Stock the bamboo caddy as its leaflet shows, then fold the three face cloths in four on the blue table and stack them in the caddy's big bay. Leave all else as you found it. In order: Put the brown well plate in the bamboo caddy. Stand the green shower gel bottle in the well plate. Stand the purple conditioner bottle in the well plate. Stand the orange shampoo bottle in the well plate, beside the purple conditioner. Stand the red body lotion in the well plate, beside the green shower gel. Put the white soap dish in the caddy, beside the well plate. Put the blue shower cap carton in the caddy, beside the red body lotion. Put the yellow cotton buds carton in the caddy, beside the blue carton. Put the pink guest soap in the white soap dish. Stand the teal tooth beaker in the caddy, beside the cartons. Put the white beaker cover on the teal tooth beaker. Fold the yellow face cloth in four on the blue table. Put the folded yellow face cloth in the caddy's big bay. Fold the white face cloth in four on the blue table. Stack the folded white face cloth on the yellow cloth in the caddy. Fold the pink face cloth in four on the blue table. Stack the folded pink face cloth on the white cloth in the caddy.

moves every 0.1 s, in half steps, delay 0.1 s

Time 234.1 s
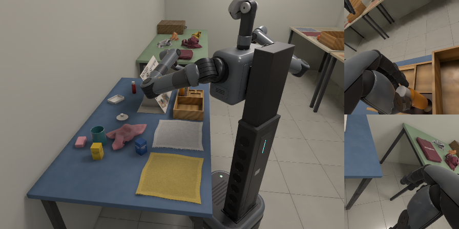C531 R627631667500600500437500578096t517487622i529606623m506607625r482607621e691622583 L515658610500600500410500457014t516471623i525440624m506441625r486458556e472624518

hold
L500500500
hold
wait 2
L500506500
L503512500
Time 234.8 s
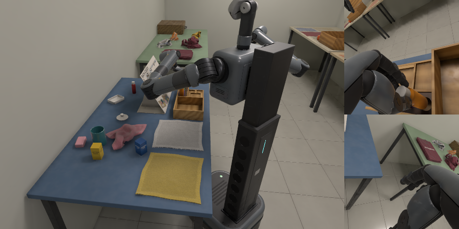C531 R627631667500600500437500578096t517487622i529606623m506607625r482607621e691622584 L515659610500600500410500457014t516471623i525440624m506441624r486458556e472625518

L503514500
L500516500t502483495m500511495
L500518500
L500520500
L500522500
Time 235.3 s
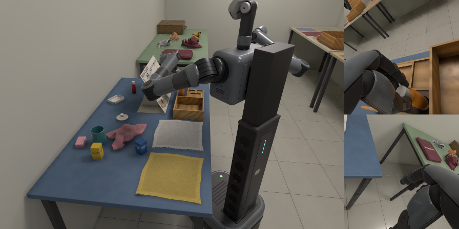C531 R627631667500600500437500578096t517487622i529606623m506607625r482607621e691622584 L515664610500600500410500457014t517471623i525440625m506441625r486458556e473626517

L501522498
L501520498
L500520500
L500518500
L500514500
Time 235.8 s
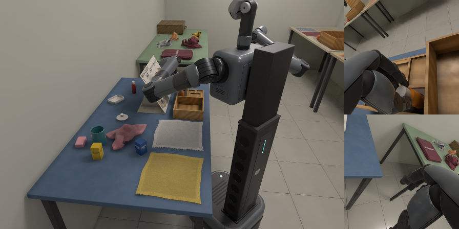C531 R627631667500600500437500578096t517487622i529606623m506607625r482607621e691622584 L515670610500600500410500457014t517471623i525440625m506441624r486458556e474629516

L500512500
L500510500
L500506500
hold
hold
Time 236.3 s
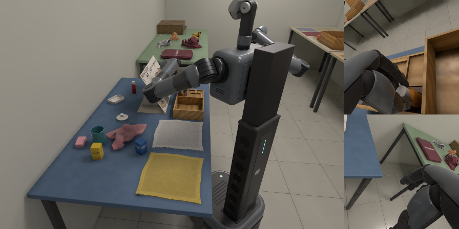C531 R627631667500600500437500578096t517487622i529606623m506607625r482607621e691622583 L515672610501600500410500457014t517471623i525440625m506441624r486458556e474630516

Lt502487496i500506498m500508496
Lt500496499i500502499m500503499
Lt500501500i500499500m500499500
Lt500501500i500498500
Lt500501500i500498500m500498500
Lt500502500i500498500m500498500
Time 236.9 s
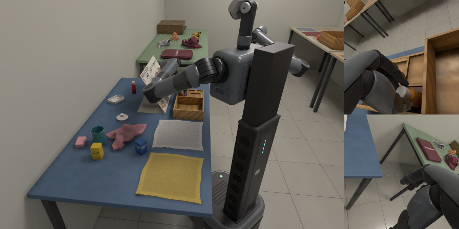C531 R627631667500600500437500578096t517487622i529606623m506607625r482607621e691622583 L515672610500600500410500457018t517473624i525438625m506439625r486458556e474630516

Lt500505500i501493500m500493500r500501502
Lt500508500i501490500m500489500r500501505
Lt500505500r500500506
Lt500502500r500501506
Lr500501505
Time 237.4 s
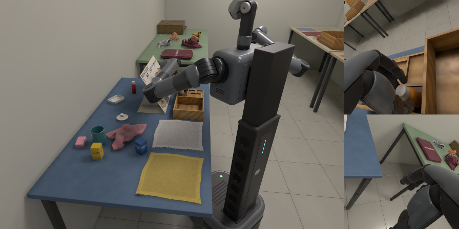C531 R627631667500600500437500578096t517487622i529606623m506607625r482607621e691622584 L515672610500600500410500457035t517480624i526428625m506429625r487458561e474630516

Lt500499500r500501504
hold
hold
hold
hold
L498488499
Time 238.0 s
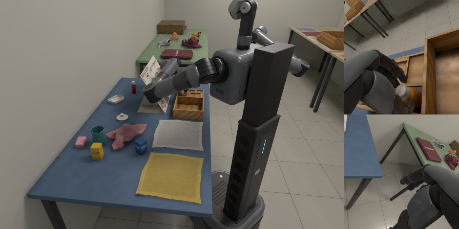C531 R627631667500600500437500578096t517487622i529606623m506607625r482607621e691622584 L515672610500600500410500457036t517479624i526427625m506427625r487459566e474630516

L498474499
L500462500
L501454498
L500446500
L500446500
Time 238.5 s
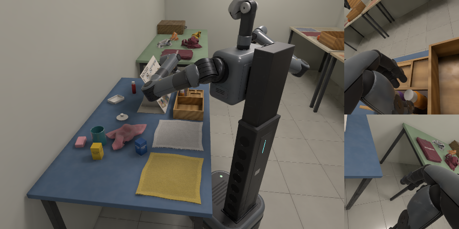C531 R627631667500600500437500578096t517487622i529606623m506607625r482607621e691622584 L515663610500600500410500457036t517479624i526427625m506427625r487459566e473627517

L500466500
hold
hold
hold
hold
L497496500499500502500e494488501
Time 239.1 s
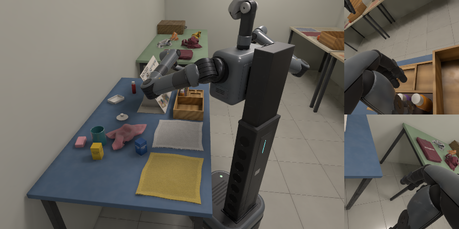C531 R627631667500600500437500578096t517487622i529606623m506607625r482607621e691622583 L515657610500600500410500457036t517479624i526427625m506427625r487459566e472625518

L493490502498498503500e488470503
L488482506495494504500e482454507
L482476507494492505500e480438507
L472468507494490505500e479426505
L463460510495486506500e480412503
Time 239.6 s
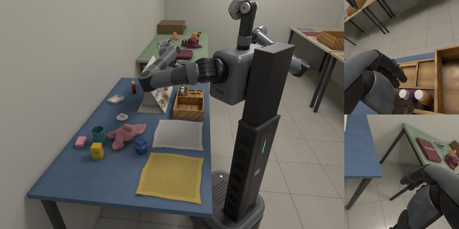C531 R627631667500600500437500578096t517487622i529606623m506607625r482607621e691622584 L512653611497600496412495453036t517479624i526427625m506427625r487459566e469615519

L454450509495480506500e482400494
L444440509495474506500e487396491
L439430510496470505500e496394482
L435422507502466501500e500398476
L435416505506464499500e505408466
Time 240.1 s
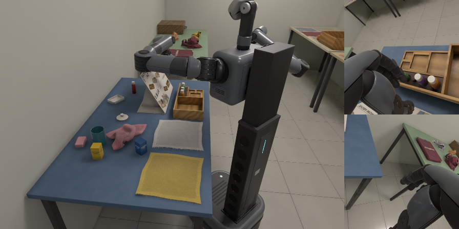C531 R627631667500600500437500578096t517487622i529606623m506607625r482607621e691622584 L497637614493599491425489434036t517479624i526427625m506427625r487459566e465589518

L440414501507466498500e510416463
L444420499508470496500e511434464
L454426499508474496500e512446467
L464440498508478496500e511458471
L474456498507484498500e509472477
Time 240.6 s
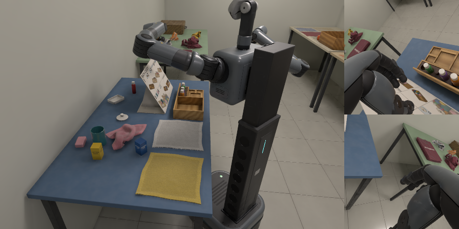C531 R627631667500600500437500578096t517487622i529606623m506607625r482607621e691622584 L483616614498600497447497415036t517479624i526427625m506427625r487459566e467568509

L485474497504490498500e505486486
L494490498e502494494
hold
hold
hold
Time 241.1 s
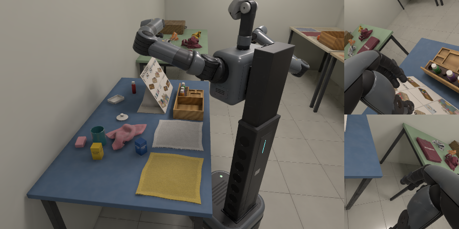C531 R627631667500600500437500578096t517487622i529606623m506607625r482607621e691622584 L480611614500600500453500412036t517479624i526427625m506427625r487459566e469564505

B501500500
B509500500
B523500500
B538500499
B549500498
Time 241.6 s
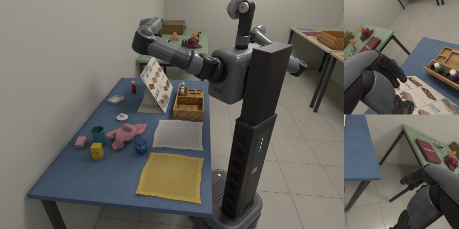C531 R623630671499600501437499577096t517487622i529606623m506607625r482607621e688622587 L477610617499600500453500412036t517479624i526427625m506427625r487459566e466564508

B553500498
B549500499
B540500499
B527500499
hold
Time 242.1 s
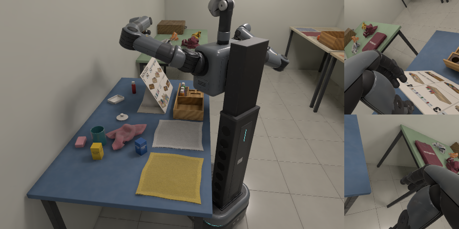C531 R606631692500600500437500578096t517487622i529606623m506607625r482607621e672622607 L459612639500600499453499412036t517479624i526427625m506427625r487459566e450564529

hold
hold
hold
hold
hold
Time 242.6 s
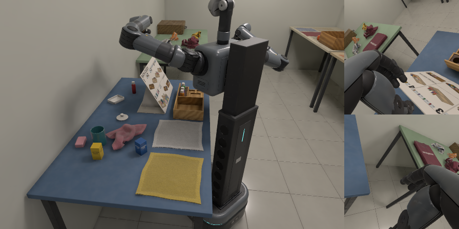C531 R607631692500600501437499578096t517487622i529606623m506607625r482607621e671622609 L460611639500600500452500412036t517479624i526427625m506427625r487459566e448564531

hold
hold
hold
hold
L481502509t500504500i500497500m500497500
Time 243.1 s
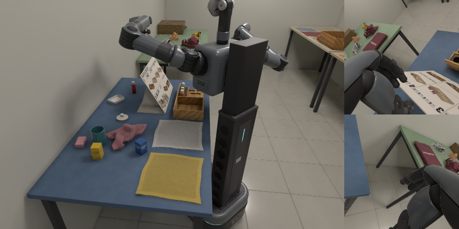C531 R606631692500600501437499578096t517487622i529606623m506607625r482607621e671622609 L460611639500600500453500412036t517479624i526427625m506427625r487459566e448564531

L461502516t500505500i500495500m500495500
L446504523500498500500
L440506525
L434508529500498500500
L432512529500496500500e503514544
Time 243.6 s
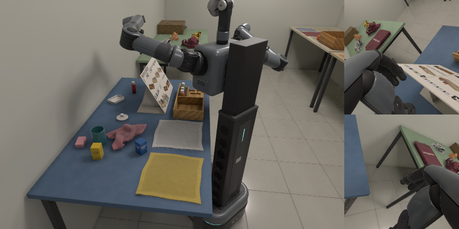C531 R606631692500600501437499578096t517487622i529606623m506607625r482607621e671622609 L447612644500600500453500412045t517484624i526422625m506422625r487459566e448567536

L432518529e504514545
L433524528502496501500e504520545
L442540522e502526541
L453556517
L465566514
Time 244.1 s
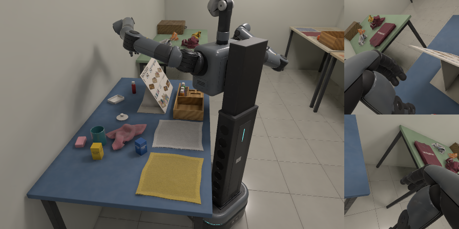C531 R606631692500600501437499578096t517487622i529606623m506607625r482607621e671622609 L430620651500600500456500410045t517484624i526422625m506422625r487459566e449572548

L475570511
L482572507
L488574503e498530513
L494576501e499526509
L497576500
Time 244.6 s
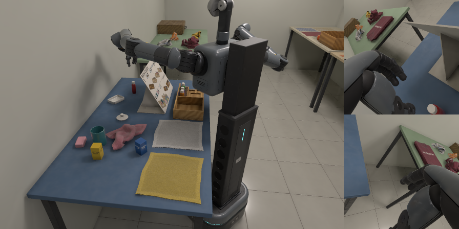C531 R606631692500600500437499578096t517487622i529606623m506607625r482607621e671622609 L424640654500600500456500410045t517484624i526422625m506422625r487459566e449582554

L500572500500500500500
L500566500
L500554500
L501542498
L500522500
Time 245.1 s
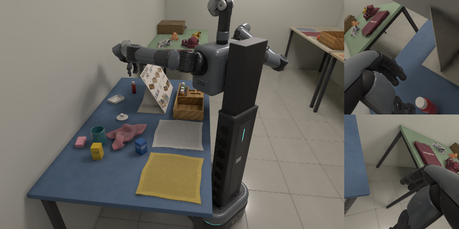C531 R606631692500600500437500578096t517487622i529606623m506607625r482607621e671622609 L424657654500600500456500410045t517484624i526422625m506422625r487459566e449590556

hold
hold
L501498498
hold
hold
L500510497t500499500i500502500m500502500
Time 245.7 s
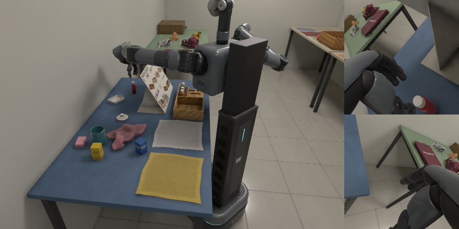C531 R606631692500600500437500578096t517487622i529606623m506607625r482607621e671622609 L424659654500600500456500410045t517484624i526422625m506422625r487459566e449592556

L500522493
L499532492e498506499
L498534493t500499500
L498534496
L501534498
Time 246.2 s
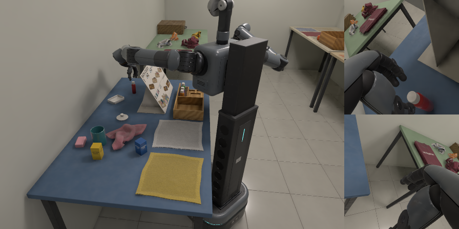C531 R606631692500600500437500578096t517487622i529606623m506607625r482607621e671622609 L424665652500600500456500410042t517483624i526424625m506424625r487459566e449594556

L500528500
L500526500
L500522500
L500516500
hold
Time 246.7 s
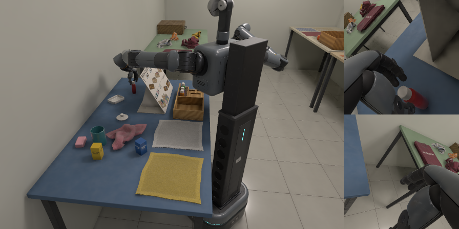C531 R606631692500600500437500578096t517487622i529606623m506607625r482607621e671622609 L424673652500600500456500410042t517483624i526424625m506424625r487459566e449598557

L501502498
hold
hold
Lt500498500i500502500m500503500
Lt500495500i500505500m500505500
Lm500506500
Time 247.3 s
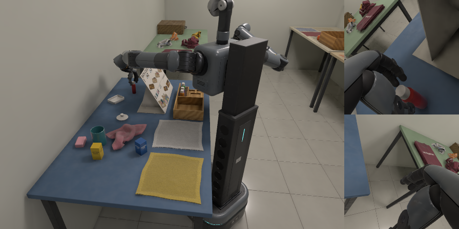C531 R606631692500600500437500578096t517487622i529606623m506607625r482607621e671622609 L424674652500600500456500410041t517482624i526425625m506425625r487459566e449599557

Lt500496500i500505500m500506500
Lt500496500i500505500m500506500
Lt500496500i500505500m500506500
Lt500496500i500505500m500506500
Lt500496500i500505500m500506500
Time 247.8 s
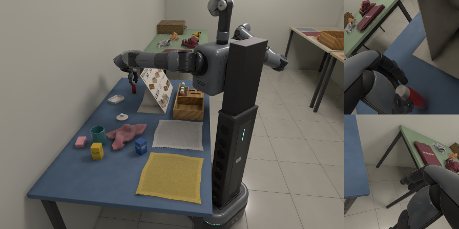C531 R606631692500600500437500578096t517487622i529606623m506607625r482607621e671622609 L424674652500600500456500410026t517476624i525433625m506434625r487459566e449599557

Lt500496500i500505500m500506500
Lt500495500i500505500m500506500
Lt499500500i500505500m500501499
Li500505500
Lt500491498i500502499m500505498
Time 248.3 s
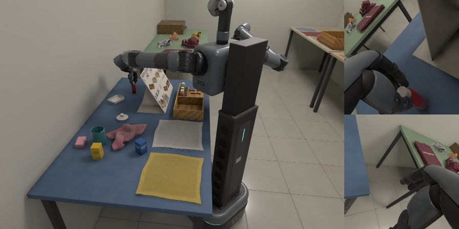C531 R606631692500600500437500578096t517487622i529606623m506607625r482607621e671622609 L424674652500600500456500410017t517474624i525440625m506440625r487459566e449599557

Lt502483496i500504498m500509497r500500497
hold
Li500506498r500500497
Lr500500497
hold
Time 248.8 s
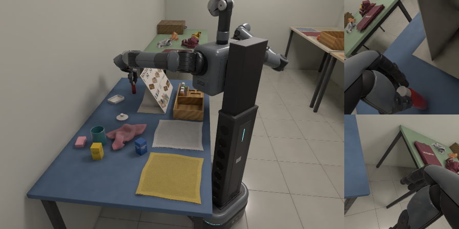C531 R606631692500600500437500578096t517487622i529606623m506607625r482607621e671622609 L424674652500600500456500410015t517471624i525440625m506440625r487459563e449599557

Lr500500497
hold
Lr500499497
hold
hold
L500486500r500499498
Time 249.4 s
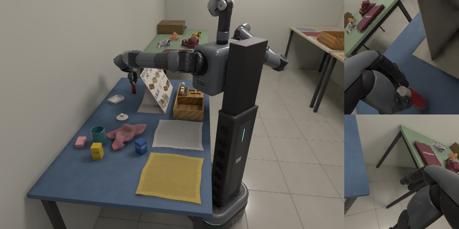C531 R606631692500600500437500578096t517487622i529606623m506607625r482607621e671622609 L424674652500600500456500410015t517471624i525440625m506440625r487459558e449599557

L500468500
L500452500
L500440500
L500426500e494458491
L500418500e498454489
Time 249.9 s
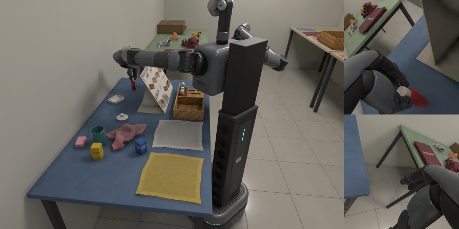C531 R606631692500600500437500578096t517487622i529606623m506607625r482607621e671622609 L424664652500600500456500410015t517471624i525440625m506440625r486458556e448594555

L500414500t501485496e498458493
L502412501t501486496e500462493
L503410502500502500500e502462497
L503412502e504464501
L506410505500504500500e507466508
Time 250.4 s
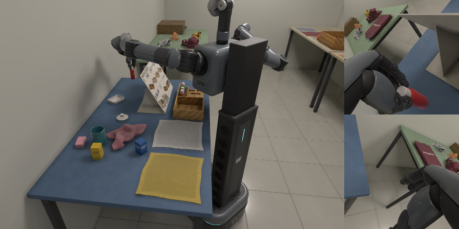C531 R606631692500600500437500578096t517487622i529606623m506607625r482607621e671622609 L424641652500600500455500411015t517471624i525440625m506440625r486458556e448583553

L510410507e509466509
L512412507498502499500e512468511
L516412505498502499500e513466509
L525416503500506500500e512466507
L534420500500508500500e512466501
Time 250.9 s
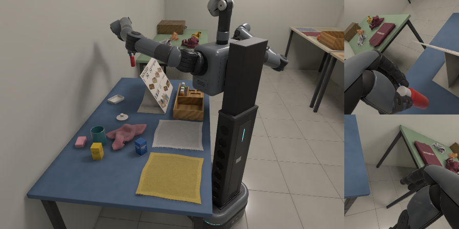C531 R606631692500600500437500578096t517487622i529606623m506607625r482607621e671622609 L427617654500600499453500412015t517471624i525440625m506440625r486458556e450573554

L547428497500508500500
L558436495500508500500
L571450495500508500500
L578464495500510500500
L585486495498512499500t501485496i499507498
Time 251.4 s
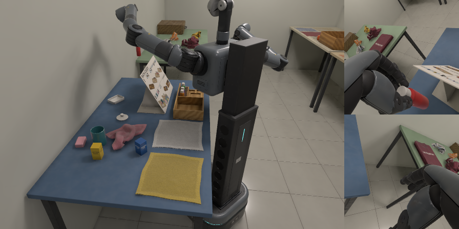C531 R606631692500600500437500578096t517487622i529606623m506607625r482607621e671622609 L441599653500600500447500415015t517471624i525440625m506440625r486458556e452565552

L587504496498514499500t501483495i499508497m500510496e501488486
L586516498500516500500t501486496i499507498m500508497e501490491
L586520498501516498500e500496497
L586524498500516497500
L584526500500516500500t501485496m500509497
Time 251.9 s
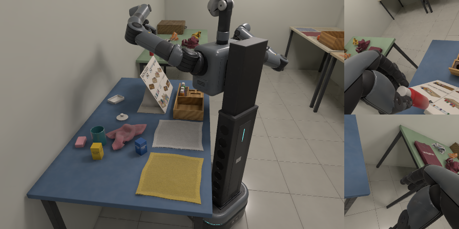C531 R606631692500600500437500578096t517487622i529606623m506607625r482607621e671622609 L464600653500600500436500423014t517471624i525440625m506440625r486458556e452563549

L582532500500516500500t501486496
L582538500500516500500
L578544502501516498500e504506518
L574548504501516498500e506506522
L569552503498516499500t501484495m500509495
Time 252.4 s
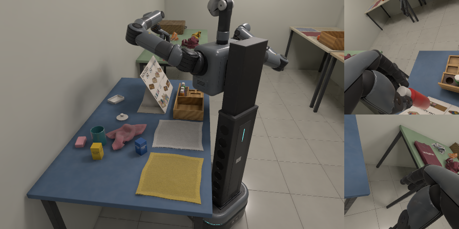C531 R606631692500600500437500578096t517487622i529606623m506607625r482607621e671622609 L487609653500600500425500434014t517471624i525440625m506440626r486458556e453564552

L568556502498516499500t501486496m500508496
L566558501500516500500
L564560500501514498500
L561564498501514498500e509518529
L560564496500514500500e512514528
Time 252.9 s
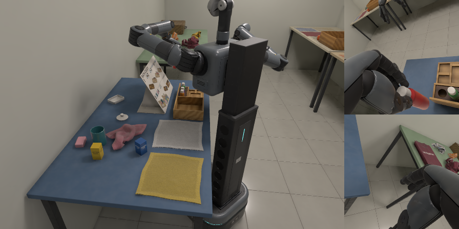C531 R606631692500600500437500578096t517487622i529606623m506607625r482607621e671622609 L505625654500600499416500446014t517471624i525440625m506441625r486458556e454569560

L557566497502512501500t501484495m500509496
L550570497500510500500t500486497m500508497
L535574496500508500500t501485496
L520576497501506498500t501483495i499508497m500509496e504532518
L507570498501504498500t501485496i500507498e503524512
